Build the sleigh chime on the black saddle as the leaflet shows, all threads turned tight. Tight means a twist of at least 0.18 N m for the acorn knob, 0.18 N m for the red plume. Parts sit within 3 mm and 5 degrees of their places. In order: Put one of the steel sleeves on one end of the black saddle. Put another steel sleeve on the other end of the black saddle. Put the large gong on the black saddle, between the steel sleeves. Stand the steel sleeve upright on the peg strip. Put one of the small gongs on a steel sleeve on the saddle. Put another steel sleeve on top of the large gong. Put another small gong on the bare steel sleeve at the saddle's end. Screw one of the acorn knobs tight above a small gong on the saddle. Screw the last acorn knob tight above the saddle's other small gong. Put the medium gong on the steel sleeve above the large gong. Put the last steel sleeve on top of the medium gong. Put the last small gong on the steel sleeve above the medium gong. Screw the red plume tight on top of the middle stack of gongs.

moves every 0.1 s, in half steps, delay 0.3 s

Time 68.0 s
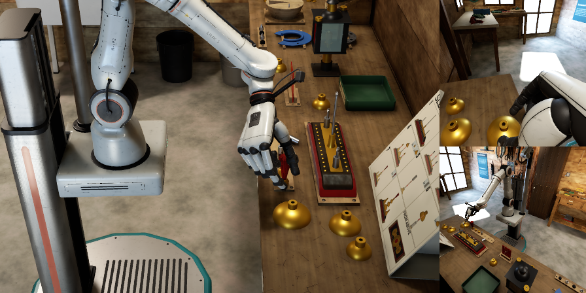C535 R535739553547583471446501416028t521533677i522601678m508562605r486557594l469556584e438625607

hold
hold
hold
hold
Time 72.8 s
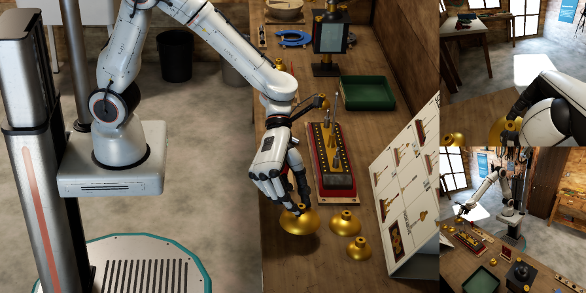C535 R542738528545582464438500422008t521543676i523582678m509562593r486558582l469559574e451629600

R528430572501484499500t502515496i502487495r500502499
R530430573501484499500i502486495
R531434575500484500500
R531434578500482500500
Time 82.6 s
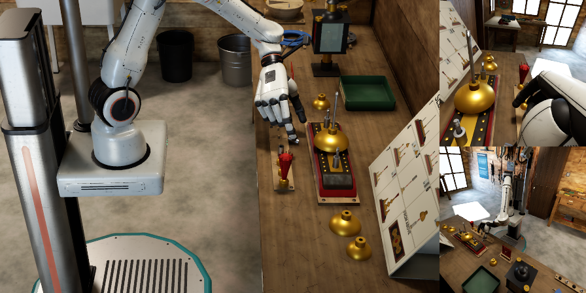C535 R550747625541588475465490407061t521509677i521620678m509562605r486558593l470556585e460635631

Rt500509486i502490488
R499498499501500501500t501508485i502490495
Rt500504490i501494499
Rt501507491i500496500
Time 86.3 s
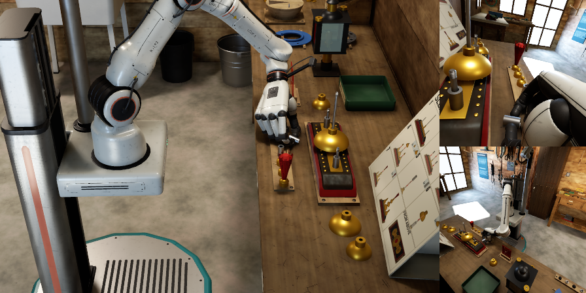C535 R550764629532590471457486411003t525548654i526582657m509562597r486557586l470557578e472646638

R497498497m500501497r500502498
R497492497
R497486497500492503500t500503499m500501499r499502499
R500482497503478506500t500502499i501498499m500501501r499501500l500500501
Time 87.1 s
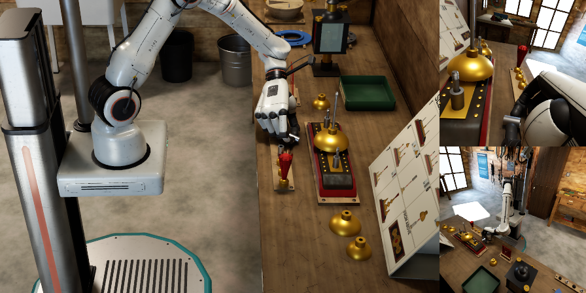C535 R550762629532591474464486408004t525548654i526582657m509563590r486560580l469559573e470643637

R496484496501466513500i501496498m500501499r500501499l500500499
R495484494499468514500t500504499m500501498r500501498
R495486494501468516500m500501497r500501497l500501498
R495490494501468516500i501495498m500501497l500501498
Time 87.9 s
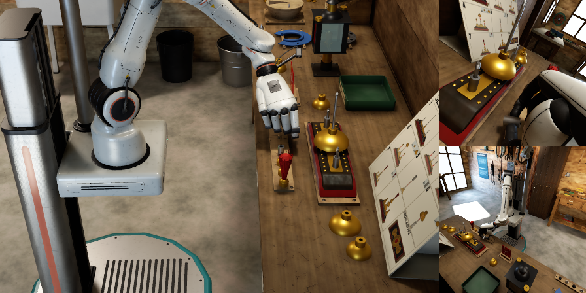C535 R548757628521597491517487402003t524548654i526582657m509564591r486560581l469559574e455633627

R495494494494468517500
R494496497494468517500
R493496498491472517500
R494496497488472517500
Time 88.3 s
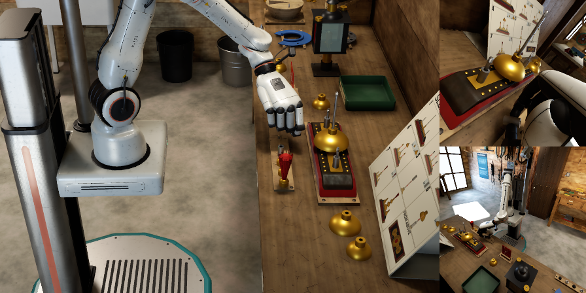C535 R546756628511599491541487410004t525548654i526581657m509564590r485561580l468559573e451630624

R494496497488472517500
R493498495487472518500
R494500497485472516500
R494500500484472515500
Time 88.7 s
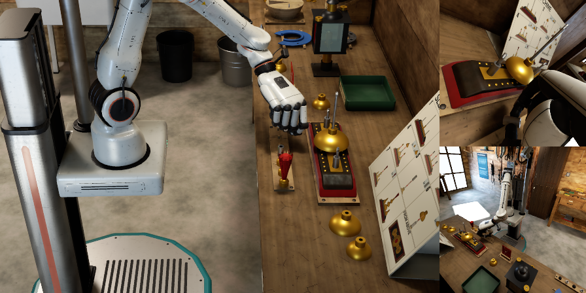C535 R545755627500599485562488423004t525548654i526581657m509564590r485561580l468559573e449629622

R494502500482474516500
R494502500481474515500
R496504498478474515500
R494504497478476515500
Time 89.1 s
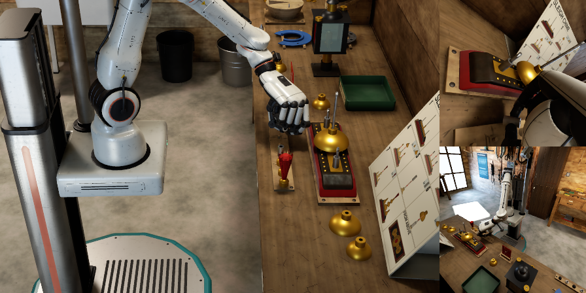C535 R543755626492596473579490439004t525548654i526581657m509564590r485561580l468559573e449629622

R494504500478478515500
R496506501477476513500i500496499
R496506501473476512500i500496498
R494508500473478512500l501500500
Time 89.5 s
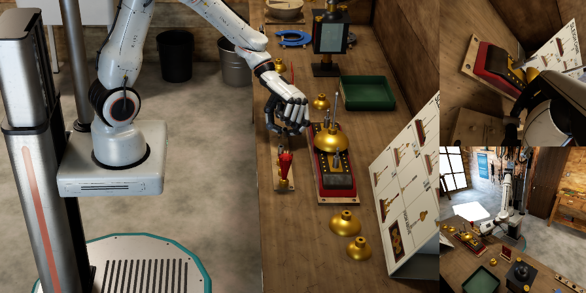C535 R542756625487589456590491457004t525548654i526581657m509564590r485561580l468559573e451630625

R497508500473480512500
R497510500473482509500t500503499i500497499m500499501r500500501l501500501
R499506501479486506500t500502499i500498499m500499503r500499503l501499502
R497502500489492502500m500499505r500499504l501499503
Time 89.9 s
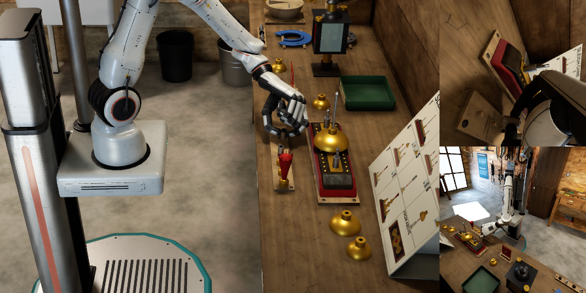C535 R542756625489577437597494475004t525548654i526582657m509564590r485561580l469559573e454633629

Rr500499503l501499503
Rm500500503r500499502
R500500497501500501500
hold
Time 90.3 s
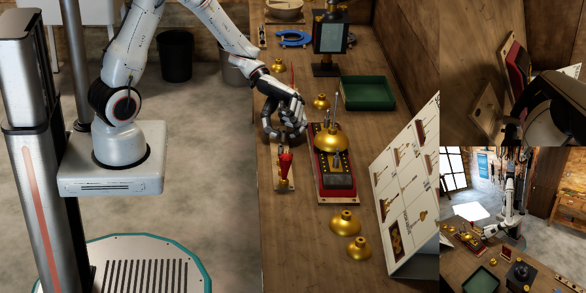C535 R542757624492566425599496486003t525548654i525582657m509563593r485560583l469558575e457635633

R499498499
R497500500497500500500
R499504501493500498500
R500508500493500498500
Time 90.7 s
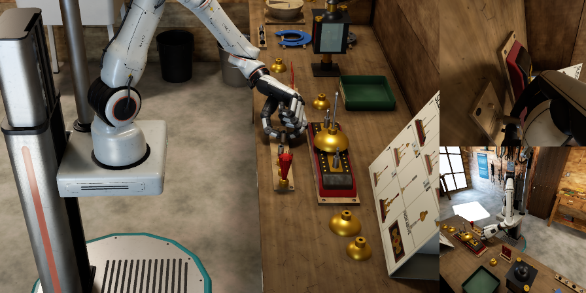C535 R542758624492566425599497486003t525548654i525582657m509563595r486559585l469558577e458635633

R500506500493500498500
R499504499
R499502499
R499500499500500500500
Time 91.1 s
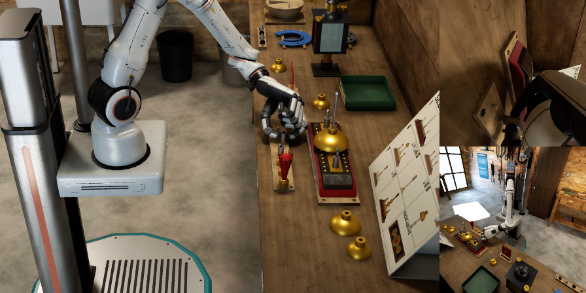C535 R542758625492563423599495486003t525548654i525582657m509563595r486559585l469558577e459637635

hold
hold
Rt500501500i500499500
Rt500500501i500499500
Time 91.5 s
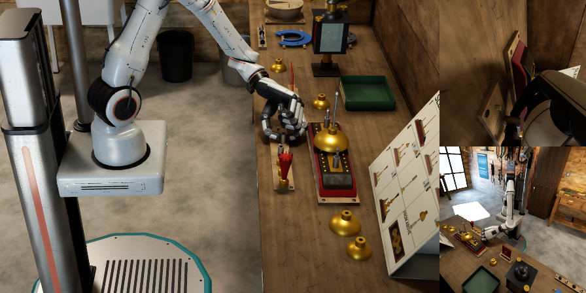C535 R542759625492562422599495486003t525548654i525582657m509563595r486559585l469558577e460638636

Rt500499500i500501500
Rt500498500i500502500
Rt500497499i500503499
Rt500497500
Rt500494500i499508499m500500503r500500503l500499502
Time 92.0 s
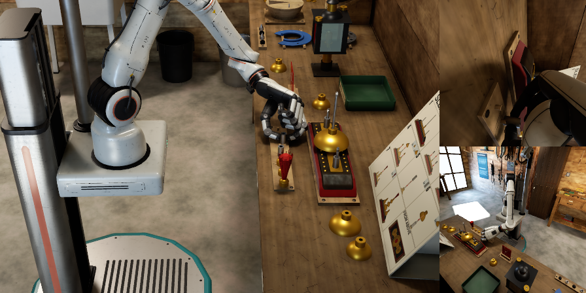C535 R542759625492562422599495486005t524547655i525583658m509563595r486559585l469558577e460638636

Rt500497500r500498504
Rm500500503r500498506l500500502
Ri500501500m500499506l501500502
Rm500499506r500500503l501500502
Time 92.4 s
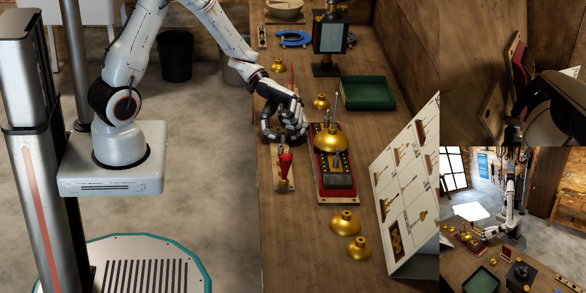C535 R542759625492562422599495486011t524543654i525588657m509563596r486559586l469557578e460638636

Rm500500505r500500502l501500502
Rr500500502l500500502
Rl500500502
hold
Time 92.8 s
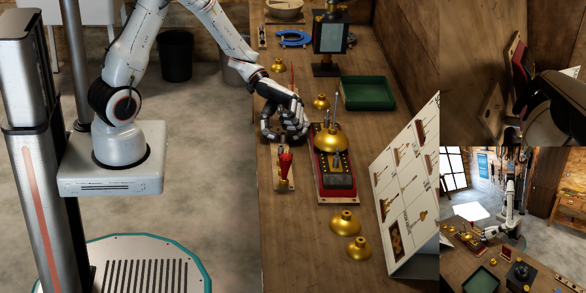C535 R542759625492562422599495486014t524541654i525592656m509562603r486557592l469557581e460638636

Rl501499502
hold
R500490503
R500476511
R502464520507506499500
R505456523517514498500
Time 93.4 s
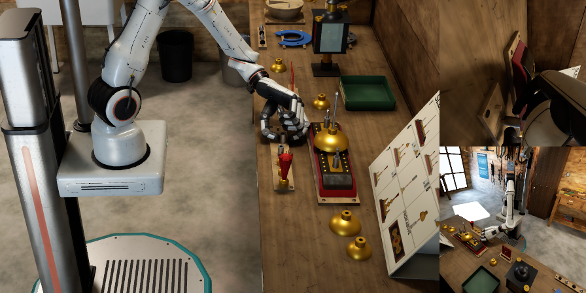C535 R542759625492562422599495486015t524541654i525592656m509562605r486557594l470556584e460638636

R508456520527524494500
R512458516539532489500
R514464515546536485500
R515466516546538482500
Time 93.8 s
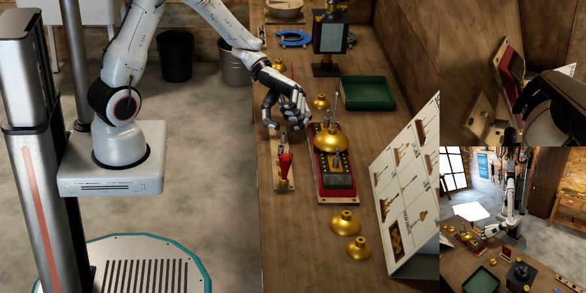C535 R543752630488568428598495479015t524541654i525592656m509562605r486557594l470556584e457636635

R513468517545540478500
R513470517542540475500
R513470517541540473500
R511472520538538470500
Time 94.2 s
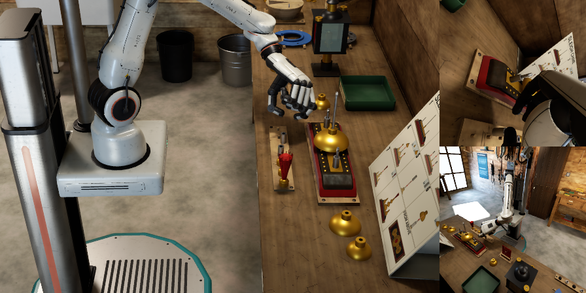C535 R545746635482589458587495452015t524541654i525592656m509562605r486557594l470556584e453632628

R509474522535540467500
R508478520534540466500
R508482523531540463500
R506484527527540461500
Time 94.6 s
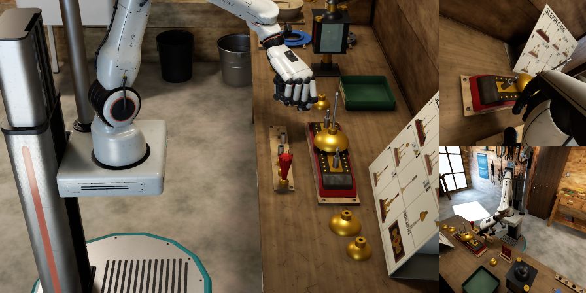C535 R549741642495599490568497427015t524541654i525592656m509562605r486557594l470556584e448629623

R507488529520536465500
R507494529514528474500
R506496521509516483500
R503498509505506493500
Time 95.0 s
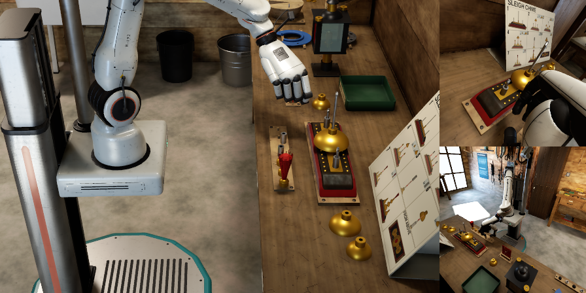C535 R553737649523597510543499410015t524541654i525592656m509562605r486557594l470556584e443627621

R500498500501502499500
hold
hold
Rt500499502i499501503
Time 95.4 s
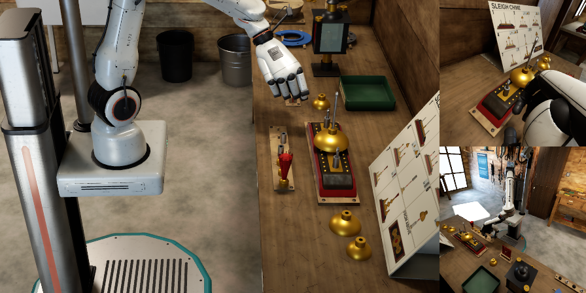C535 R554736652534593512532500405015t524541654i525592656m509562605r486557594l470556584e443628623

Rt500491511i497513514
Rt499471521i496533521
Rt498455518i496546514
Rt500460509i500536504
Rt498473500
